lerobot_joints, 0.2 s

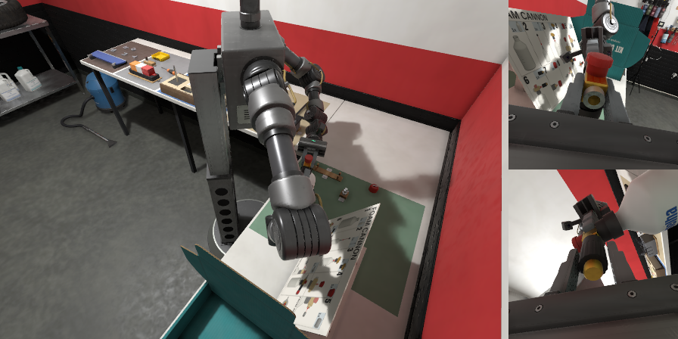R joints 23 80 -113 119 41 45 137, 217 -279 222, 40 92 2, -26 14 -96, 38. L joints 53 6 -109 96 3 18 -132, 245 -214 221, -40 -92 -1, -92 40 0, 26. Torso joints 921. Base. Camera -10 -865 907, 5 68 -73, 100 -9 -1
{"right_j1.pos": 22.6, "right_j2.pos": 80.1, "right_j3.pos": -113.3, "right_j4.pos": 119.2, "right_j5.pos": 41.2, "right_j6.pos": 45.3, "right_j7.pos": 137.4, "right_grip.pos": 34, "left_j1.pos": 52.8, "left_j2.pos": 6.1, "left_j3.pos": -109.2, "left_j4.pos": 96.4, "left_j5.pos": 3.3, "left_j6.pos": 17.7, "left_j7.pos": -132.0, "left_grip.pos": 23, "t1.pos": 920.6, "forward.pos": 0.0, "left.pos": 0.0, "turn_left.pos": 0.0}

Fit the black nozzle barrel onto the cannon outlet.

{"right_j1.pos": 22.0, "right_j2.pos": 80.1, "right_j3.pos": -113.0, "right_j4.pos": 119.2, "right_j5.pos": 41.2, "right_j6.pos": 45.3, "right_j7.pos": 105.6, "right_grip.pos": 34, "left_j1.pos": 52.7, "left_j2.pos": 6.1, "left_j3.pos": -109.2, "left_j4.pos": 96.5, "left_j5.pos": 3.4, "left_j6.pos": 17.8, "left_j7.pos": -132.0, "left_grip.pos": 0, "t1.pos": 920.6, "forward.pos": 0.0, "left.pos": 0.0, "turn_left.pos": 0.0}
